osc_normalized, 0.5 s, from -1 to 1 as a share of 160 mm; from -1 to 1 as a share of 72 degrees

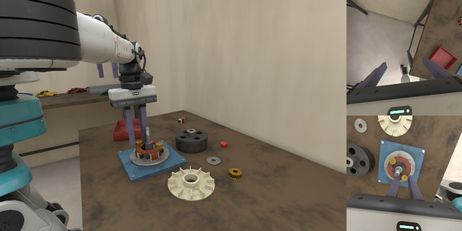R 287 -387 62, 0 0 -100, -94 35 0, 28. L 500 80 240, 0 0 -100, 0 -100 0, 128. Base. Camera -35 -801 292, 74 61 -29, 63 -78 -5

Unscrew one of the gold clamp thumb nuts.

[-0.016, -0.001, -0.001, 0.000, 0.002, 0.444, 1.00, 0.000, 0.000, 0.000, 0.000, 0.000, 0.000, -1.00, 0.000, 0.000, 0.000]
